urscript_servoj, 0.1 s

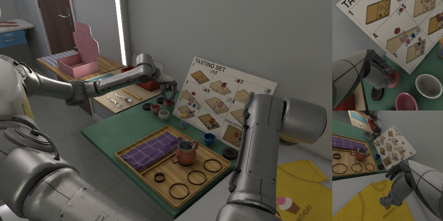R joints 47 77 -32 107 100 -66 -17, 625 -358 211, 0 1 -100, 59 81 1, 65, tips 12 11 134, 26 91 135, 7 92 135, -11 43 71. L joints 37 39 -25 95 35 -76 27, 742 302 60, 2 0 -100, -99 12 -2, 8, tips 16 -37 134, 26 -59 135, 7 -63 135, -11 -45 64. Torso joints 662. Base. Camera 144 -686 698, 43 74 -52, 86 -52 -2
servoj([0.8154, 1.3471, -0.5581, 1.8710, 1.7505, -1.1590, -0.2964]) # right
rq_move(96) # right
set_thumb([0.012, 0.011, 0.134]) # right
set_index([0.026, 0.091, 0.135]) # right
set_middle([0.007, 0.092, 0.135]) # right
set_ring([-0.011, 0.043, 0.071]) # right
servoj([0.6489, 0.6759, -0.4353, 1.6505, 0.6024, -1.3196, 0.4785]) # left
rq_move(236) # left
set_thumb([0.016, -0.037, 0.134]) # left
set_index([0.026, -0.059, 0.135]) # left
set_middle([0.007, -0.063, 0.135]) # left
set_ring([-0.011, -0.045, 0.064]) # left
set_torso([0.662])
set_base([0.000, 0.000, 0.0000])

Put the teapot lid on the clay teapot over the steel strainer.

set_index([0.026, 0.092, 0.135]) # right
servoj([0.6264, 0.7541, -0.3894, 1.7654, 0.7397, -1.3562, 0.3786]) # left
rq_move(255) # left
set_thumb([0.016, -0.044, 0.132]) # left
set_index([0.025, -0.056, 0.134]) # left
set_middle([0.007, -0.059, 0.133]) # left
set_ring([-0.011, -0.046, 0.063]) # left
set_base([0.000, 0.000, 0.0002])
